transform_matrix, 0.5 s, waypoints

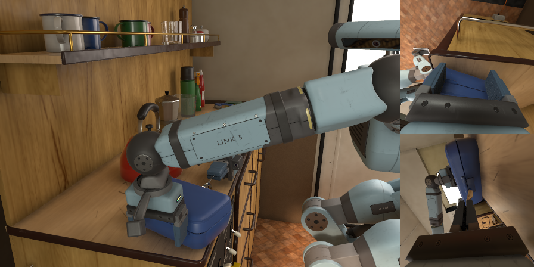R 552 416 859, 17 98 -13, -8 -11 -99, 3. L 602 685 849, -1 -14 -99, 100 -7 0, 80. Camera 381 1182 1212, 25 -92 -29, -96 -27 0
right matrix: 0.982 -0.077 0.175 0.552 -0.183 -0.114 0.977 0.416 -0.055 -0.991 -0.126 0.859; gripper: 0.003
left matrix: 0.072 0.997 -0.007 0.602 0.987 -0.072 -0.143 0.685 -0.143 0.003 -0.990 0.849; gripper: 0.080

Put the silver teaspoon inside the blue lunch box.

right matrix: 0.982 -0.077 0.175 0.555 -0.183 -0.113 0.977 0.428 -0.055 -0.991 -0.125 0.859; gripper: 0.000
